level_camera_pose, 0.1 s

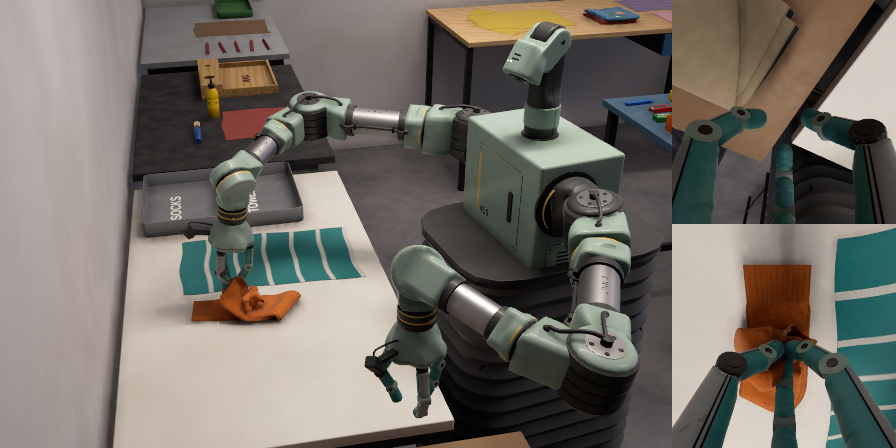R -248 905 1455, -11 99 0, 42 5 91, 1, tips 0 -9 149, 7 5 149, -8 5 149. L 108 845 991, 0 100 0, -94 0 33, 38, tips 0 27 147, 23 -14 146, -24 -13 146. Base. Camera 977, -1 47 88, 100 2 0
R438726614489599500542505591001t500500500i500500500m500500500 L527711498500600500406500533038t500500500i500500500m500500500 B500500500

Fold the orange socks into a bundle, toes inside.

R447726614481598500542508591035t500528482i468480472m532481473 Lt500501500
